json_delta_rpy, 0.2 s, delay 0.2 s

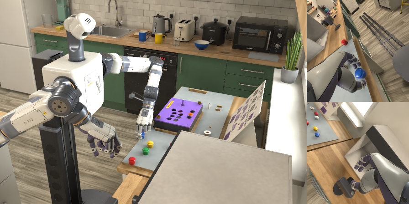R 421 -480 317, 0 0 -100, 94 35 0, 35, tips 15 22 124, 23 72 126, 6 72 125, -10 41 66, -21 39 60. L 353 67 40, 0 0 -100, 0 100 0, 44, tips 15 -17 124, 24 -76 125, 6 -76 125, -10 -40 66, -21 -39 60. Camera 795 -1181 897, -26 85 -45, 95 30 2

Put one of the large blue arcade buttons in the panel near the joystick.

{"right": {"grip": 0.37}, "left": {"grip": 0.22, "thumb": {"thumb_x": -0.4, "thumb_y": -12.1, "thumb_z": -0.1}, "index": {"index_x": 0.0, "index_y": 12.1, "index_z": 0.0}, "middle": {"middle_x": 0.0, "middle_y": 12.0, "middle_z": 0.0}}}
